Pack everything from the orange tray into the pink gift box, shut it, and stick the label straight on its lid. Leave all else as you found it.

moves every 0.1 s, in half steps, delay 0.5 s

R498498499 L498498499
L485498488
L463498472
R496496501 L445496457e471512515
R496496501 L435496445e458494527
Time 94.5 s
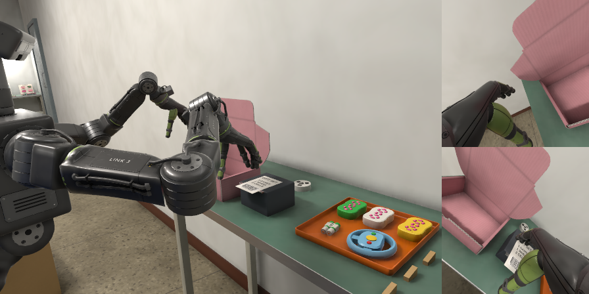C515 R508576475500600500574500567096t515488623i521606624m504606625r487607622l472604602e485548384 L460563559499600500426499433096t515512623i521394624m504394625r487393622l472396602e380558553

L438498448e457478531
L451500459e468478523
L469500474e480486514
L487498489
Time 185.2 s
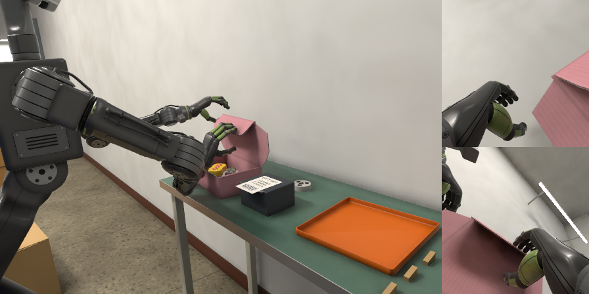C515 R507565525588496548496400498060t515509624i521584625m504585625r487583622l472587609e477552437 L502554589581553524449585485050t515485624i521421625m504420625r488420622l473418609e376561573

R535448456497498510500t500497500i500499500l500501500e533452443
R539466428495494511500m500498500e528458415
R539484408495492511500e518462395
R540494400492492515500e510460386
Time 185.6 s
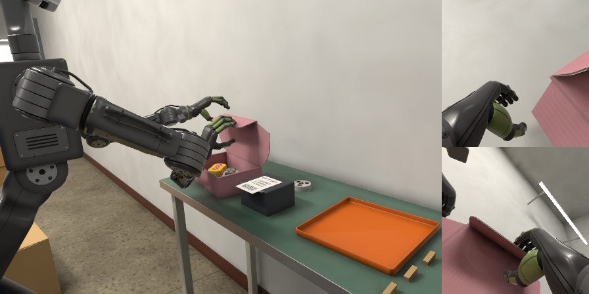C515 R507557525589498546498400500052t515515624i521581625m504583625r487581622l473581609e480548435 L502554588581553524449585485050t515485624i521421625m504420625r488420622l473418609e376561573

R544496402490490519500e502450383
R545498413485486520500e493444388
R543500429483484524500
R550506452481486526500
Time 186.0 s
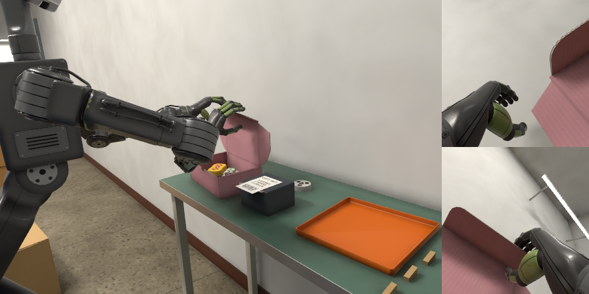C515 R514546517588505548504400503047t515517624i521578625m504580625r487580622l473582609e486539423 L502554589581553524449585485050t515485624i521421625m504420625r488420622l473418609e375561573

R561510475481488526500
R574512507483490524500
R578516536485496520500e518482536
R569516546490498515500e523490557
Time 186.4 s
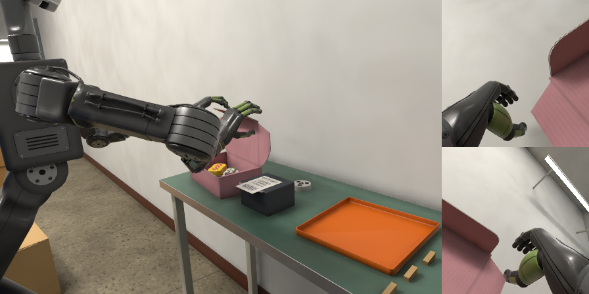C515 R524546496582521554517402512050t515514624i521579625m504580625r487580622l473582609e486528398 L502554588581553524449585485050t515485624i521421625m504420625r488420622l473418609e375561573

R553510543493500509500e518494551
R529504526e512496536
R509500509498500502500e506500519
R498498500498500500500
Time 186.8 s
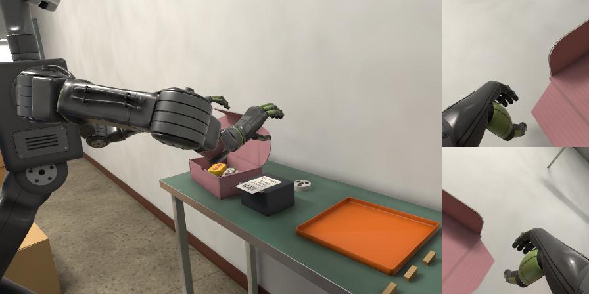C515 R537550490570544556534410528050t515514624i521579625m504580625r487580622l473582609e484520387 L502554588581553524449585485050t515485624i521421625m504420625r488420622l473418609e376561573

hold
R498498502
R493500511 L509500491500502500500
R483502524 L523500479500504500500
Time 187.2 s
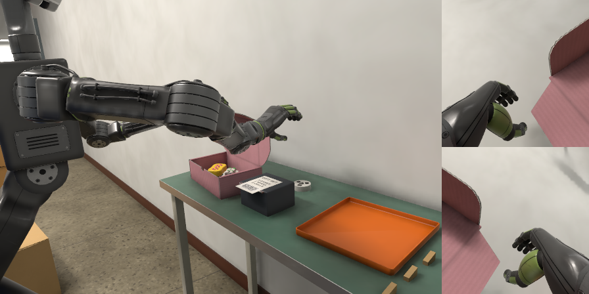C515 R550553498566553554541415533050t515514624i521579625m504580625r487580622l473582609e488518397 L502554588581553524449585485050t515485624i521421625m504420625r488420622l473418609e375561573

R477502525 L524498471
R476500519 L511498471
R475498511 L498498470
R471498507 L489498473
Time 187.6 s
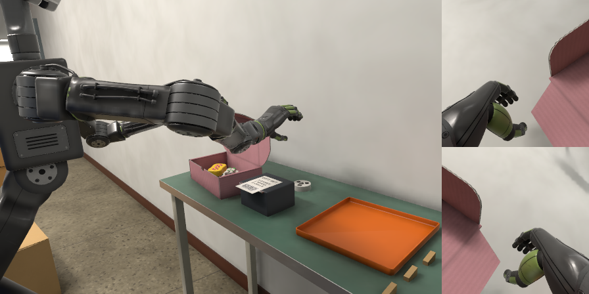C515 R550553499566553553541415534050t515514624i521579625m504580625r487580622l473582609e488518397 L502554588581553524449585485050t515485624i521421625m504420625r488420622l473418609e375561573

R469498504 L487496474500502500500
R467498504500500502500e502498504 L487498472
R465500506497500506500t507500500e502488500 L484500468498502502500t506500501
R461500505495498507500t509501501 L478500465497500506500t509499501
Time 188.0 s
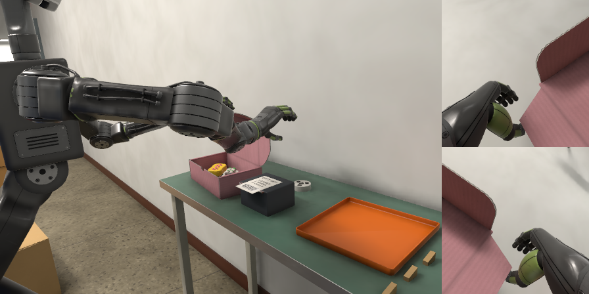C515 R547554503566553553541415534050t515514624i521579625m504580625r487580622l473582609e489519400 L506554584582553523449585486050t515485624i521421625m504420625r488420622l473418609e380562570

R459500509493496511500t511502501 L478500461495502511500t512499501
R461506509490496517500t512502501 L483504460494504519500t512498501
R467508510486496518500t510501500 L490506465493504525500t510499500
R472508515483496520500t507501500 L498508470493506527500
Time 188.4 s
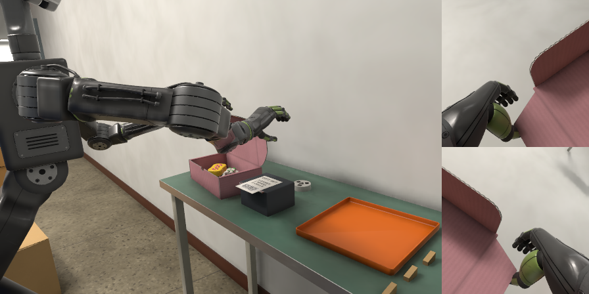C515 R542554503566553553541415534050t509514624i521579625m504580625r487580622l473582609e489519399 L504554579581553523448585486051t509486624i521421625m504420625r488420622l473418609e377563570

R482504514488496515500t504500500 L499506478494504519500t504499500
R491500507t502500500
Rt500499500 Lt500499500
R496498500500500500500t499500500 Lt499500500
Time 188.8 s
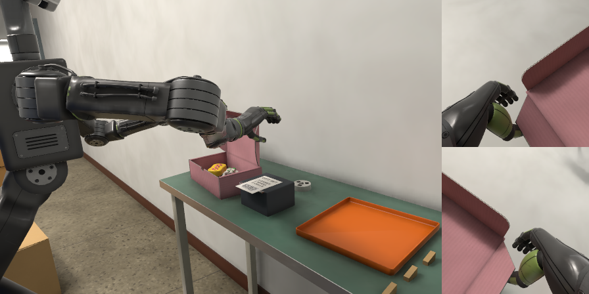C515 R533555504560562551547421541050t515515624i521579625m504580625r487580622l473582609e489516398 L499555572577561520440579486050t515486624i521421625m504420625r488420622l473418609e374559575

Rt498499500 L498498498500500500500t498500500
R497498506493496507500 L505498493499504510500t498500500
R496498516484492516500t499499500e506458519 L512496487495510522500t498500500e527450523
R493496525482486518500t499500500e505446529 L514496482495516526500e535436526
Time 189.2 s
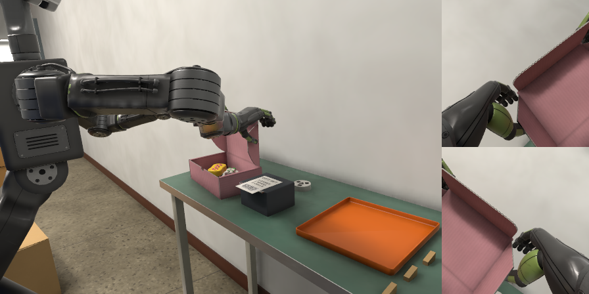C515 R529557506552572547553430548049t520515624i521579625m504580625r487580622l473582609e489512399 L498557567568572515430570485049t520485624i521421625m504420625r488420622l473418609e377553579

R486496531482480518500 L515498476497520526500e536438520
R475498525486480512500 L506498468498518516500e525458511
R464500516496484503500 L492500463499514506500e505484505
R456510499507490495500 L474508463499510492500
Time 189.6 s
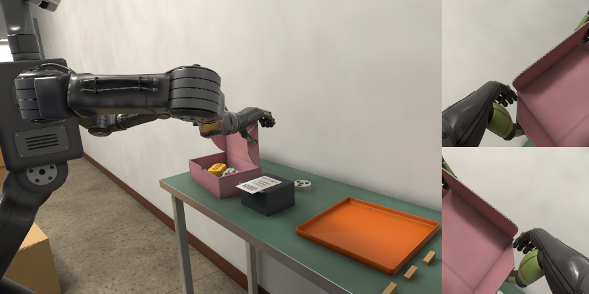C515 R529557506549574546554433551050t517514624i521579625m504580625r487580622l473582609e489511400 L499557566566574514427567486050t517485624i521421625m504420625r488420622l473418609e378551580

R454516482516496488500t504503501 L459516469500504480500
R455524474520500486500 L451524474499500474500t505498501
R457528475520500486500t505502501 L452528476499500476500
R460534477518500488500t505501500 L458534481500500480500
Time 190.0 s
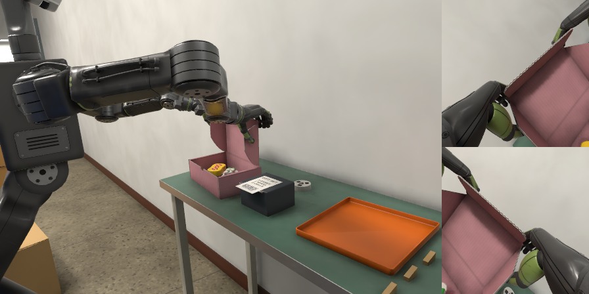C515 R526558512534585541553447566052t513512624i521580625m504580625r487580622l473582609e490501405 L501558562553584504416554495051t513487624i521421625m504420625r488420622l473418609e384539585

R464538480515500490500 L464540484500500484500t505500500
R468544480t505499500 L467544486499500490500t505500500
R472546483506502497500e493534495 L471546489
R478544485502502500500 L475544491
